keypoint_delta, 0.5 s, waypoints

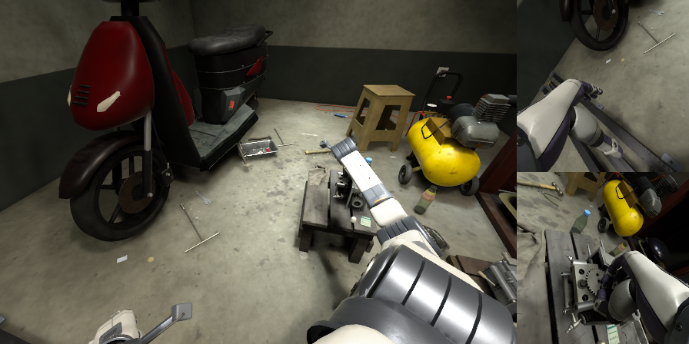R 373 548 691, 7 100 4, 81 -8 58, 2, tips 17 33 106, 19 57 108, 6 44 64, -9 41 58, -22 40 52. L -238 540 144, 0 100 0, 69 0 -72, 96, tips 15 12 123, 21 -106 124, 4 -106 125, -13 -107 122, -28 -104 102. Base. Camera 887, 0 59 81, 100 0 0

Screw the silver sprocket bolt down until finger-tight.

R499498502509500490493500514t500500500i499504500m500499506r500500504l500500502 L500500500500499500500499500 B500500500
